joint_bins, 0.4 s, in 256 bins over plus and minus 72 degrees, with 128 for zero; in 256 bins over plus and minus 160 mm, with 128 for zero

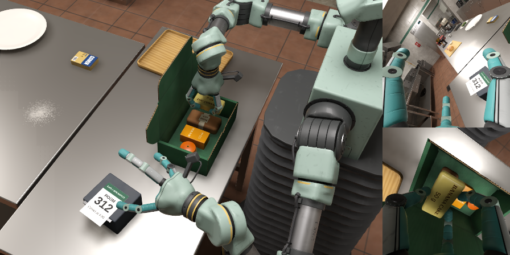R joints 90 1 -80 100 -136 131 141, 395 65 1007, 0 -9 -100, -1 100 -9, 52, tips 0 -42 146, 23 19 144, -23 19 144. L joints -17 53 64 129 105 -70 87, 401 489 1189, 97 -20 -11, -22 -92 -31, 142, tips 0 82 147, 71 -41 147, -71 -41 147. Torso joints 370. Base. Camera 80 957 2019, 24 -59 -77, -91 -41 3

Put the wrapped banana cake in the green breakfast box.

125 129 126 128 126 126 129 67 128 128 128 128 128 128 128 128 128 128 128 128 128 128 128 128 255 128 128 128 128 128 128 128 128 128 128 128 128 128
